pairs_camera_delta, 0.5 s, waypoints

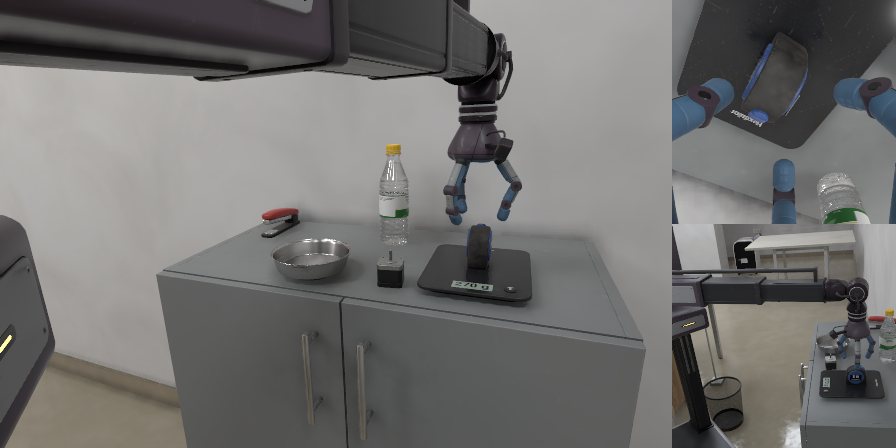R 239 -22 702, 5 96 26, -92 -6 39, 75, tips 0 -46 147, 39 23 147, -40 23 147. Camera 288, -5 -96 -27

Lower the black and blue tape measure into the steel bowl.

position x=+3 y=+56 z=+16 grip=+1 thumb thumb_x=+0 thumb_y=+0 thumb_z=+0 index index_x=+0 index_y=+0 index_z=+0 middle middle_x=+0 middle_y=+0 middle_z=+0
